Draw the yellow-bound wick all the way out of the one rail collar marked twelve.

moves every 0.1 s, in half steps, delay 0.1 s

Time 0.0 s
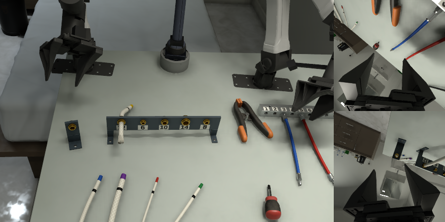C545 R445646412500560420584544533075 L602648400467572439587549511075

hold
R504500498502500498500
R513498493504502496500
R529496485509506489500
R551488470514510481500
R570476456516516473500
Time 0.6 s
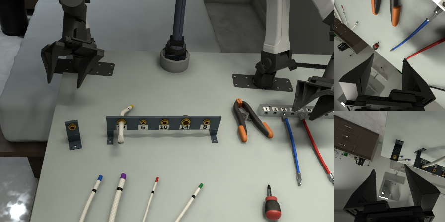C545 R447648411502563423584541535075 L602648400467572439587549511075

R587472443517524469500
R600474439519530466500
R608482435521534466500
R608490435525538466500
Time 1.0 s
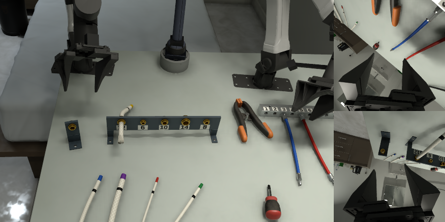C545 R460645404506571430590527535075 L602648400467572439587549511075

R610494435525542468500
R603502443527542470500
R592512454526540474500
R571518468524536480500
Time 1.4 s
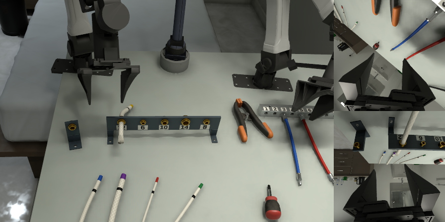C545 R475644394507577437596512525075 L602648400467572439587549511075

R550520482521532486500
R533516493
hold
hold
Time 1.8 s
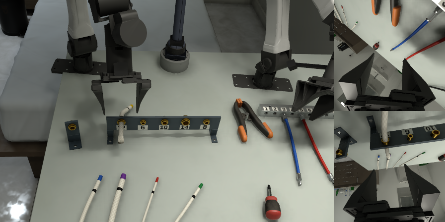C545 R484647389506583445599501511075 L602648400467572439587549511075

hold
R502500498502504500492
R503506494
R501516486502504500491
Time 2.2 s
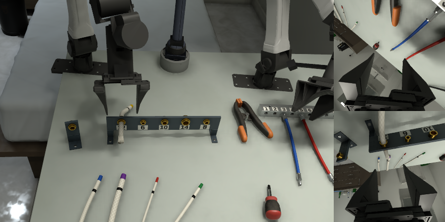C545 R485647390505584446600500509067 L602648400467572439587549511075

R498536476
R497554466502506502493
R496570457500506500500
R494582457502508502492
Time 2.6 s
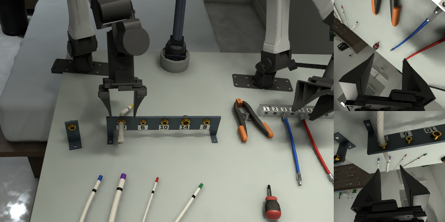C545 R485650387504584447600500508053 L602648400467572439587549511075

R493582463
R497572470500506500492
R498554474498504500500
R498540480
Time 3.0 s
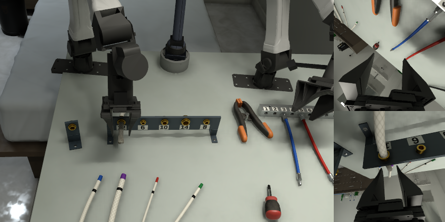C545 R484661384501586449600502505037 L602648400467572439587549511075

R497526484498504500500
hold
hold
R494514495500504500464
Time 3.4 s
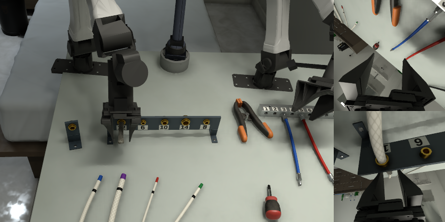C545 R484663382501585447600501504037 L602648400467572439587549511075

hold
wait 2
R492516499
hold
hold
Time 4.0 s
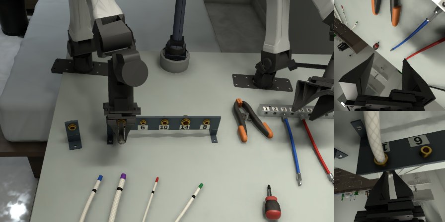C545 R485663381502585447600501504013 L602648400467572439587549511075

R493514491
R494510479
R496502455
R500490430
R504476404
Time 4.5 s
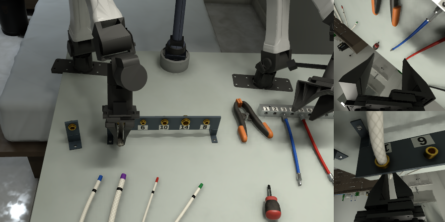C545 R484665379500585448600501503013 L602648400467572439587549511075

R506472392
R504476392
R501480396502496502500
R501476404500496502500
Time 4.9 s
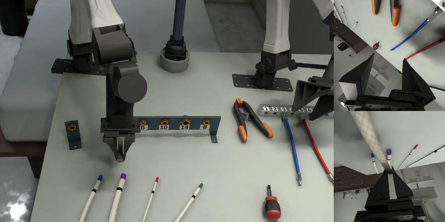C545 R486659363501583445600500501013 L602648400467572439587549511075

R500464412498496504500
R499444424494496503500
R500422436492496503500
R501404466490498503500
